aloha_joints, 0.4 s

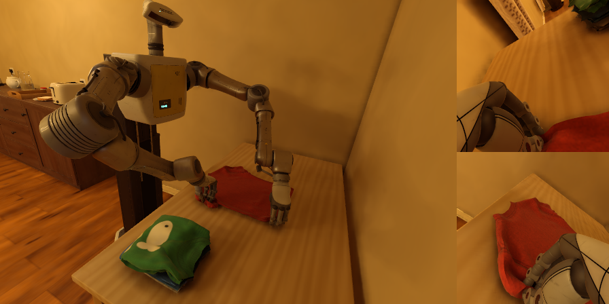R joints 61 63 -113 126 19 -16 32, 403 -134 778, 1 4 -100, 11 99 4, 0, tips 18 47 132, 25 62 135, 6 59 134, -11 56 132. L joints 81 16 -108 67 95 -18 1, 693 -104 776, -1 1 -100, -40 92 1, 0, tips 18 -48 131, 25 -62 136, 7 -60 135, -11 -56 132. Torso joints 742. Base. Camera 777 -768 1313, -37 84 -39, 90 43 8
[1.419, 0.271, -1.876, 1.170, 1.653, -0.319, 0.022, 0.00, 0.018, -0.048, 0.131, 0.025, -0.062, 0.136, 0.007, -0.060, 0.135, -0.011, -0.056, 0.132, 1.068, 1.097, -1.973, 2.201, 0.335, -0.275, 0.552, 0.00, 0.018, 0.047, 0.132, 0.025, 0.062, 0.135, 0.006, 0.059, 0.134, -0.011, 0.056, 0.132, 0.742, 0.000, 0.000, 0.000]

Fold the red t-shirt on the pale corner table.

[1.422, 0.276, -1.880, 1.178, 1.647, -0.317, 0.030, 0.00, 0.020, -0.070, 0.121, 0.022, -0.043, 0.128, 0.006, -0.053, 0.131, -0.011, -0.055, 0.132, 1.067, 1.096, -1.973, 2.202, 0.335, -0.278, 0.553, 0.00, 0.020, 0.070, 0.121, 0.022, 0.044, 0.128, 0.006, 0.053, 0.131, -0.011, 0.056, 0.132, 0.742, 0.000, 0.000, 0.000]
